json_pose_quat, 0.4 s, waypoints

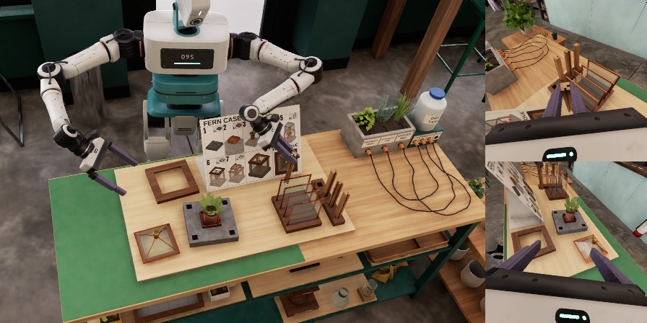R 564 -223 200, 20 76 -62, 97 -26 0, 128. L 497 401 211, 35 72 -60, 90 -43 0, 19. Base. Camera 1706 -90 1600, -65 15 -75, 11 99 11
{"right": {"position": [0.564, -0.223, 0.200], "rotation": [0.267, -0.714, -0.548, -0.345], "gripper": 0.128}, "left": {"position": [0.497, 0.401, 0.211], "rotation": [0.237, -0.757, -0.477, -0.379], "gripper": 0.019}, "base": [0.000, 0.000, 0.000]}

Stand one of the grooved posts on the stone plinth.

{"left": {"position": [0.550, 0.293, 0.214], "rotation": [0.146, -0.846, -0.299, -0.417], "gripper": 0.000}}
